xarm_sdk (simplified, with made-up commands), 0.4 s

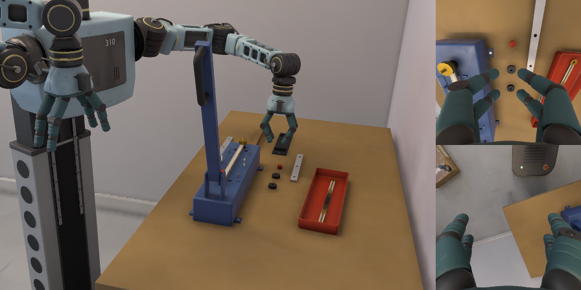R 329 -261 305, 0 0 -100, 0 100 0, 112, tips 19 -66 131, 19 66 131, -19 66 131, -19 -66 131. L 447 392 121, 2 -8 -100, 94 33 -1, 26, tips 19 21 131, 19 -21 131, -19 -21 131, -19 21 131. Base. Camera 1034 -813 640, -51 77 -38, 82 57 3
right.set_servo_cartesian([328.8, -260.9, 304.8, 179.9, -0.1, -180.0])
right.set_gripper_position(850)
right.move_thumb(18.6, -65.8, 131.2)
right.move_index(18.6, 65.7, 131.2)
right.move_middle(-18.6, 65.7, 131.2)
right.move_ring(-18.6, -65.7, 131.2)
left.set_servo_cartesian([446.7, 392.1, 121.4, -179.7, 4.5, 109.5])
left.set_gripper_position(196)
left.move_thumb(18.7, 20.8, 131.3)
left.move_index(18.6, -21.2, 131.1)
left.move_middle(-18.6, -20.8, 130.9)
left.move_ring(-18.6, 21.0, 131.2)
base.move(0.0, 0.0, 0.0)

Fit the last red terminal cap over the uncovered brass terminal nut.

right.set_servo_cartesian([329.0, -261.0, 304.7, 179.9, -0.1, -180.0])
left.set_servo_cartesian([448.0, 417.0, 40.5, -180.0, 4.1, 109.5])
left.set_gripper_position(195)
left.move_thumb(18.7, 20.5, 131.5)
left.move_index(18.6, -20.9, 131.7)
left.move_middle(-18.6, -21.5, 131.5)
left.move_ring(-18.6, 20.9, 131.4)
